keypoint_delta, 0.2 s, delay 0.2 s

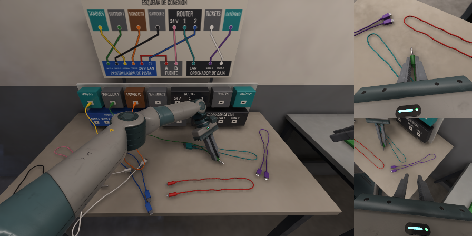R 548 344 371, -33 82 47, 82 0 58, 30. L 187 572 469, 38 82 -43, -74 0 -67, 14. Base. Head 0 36. Camera 589, 0 59 81, 100 0 0

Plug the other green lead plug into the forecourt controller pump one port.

R500500500 L494477499511499509490499491 B500500500
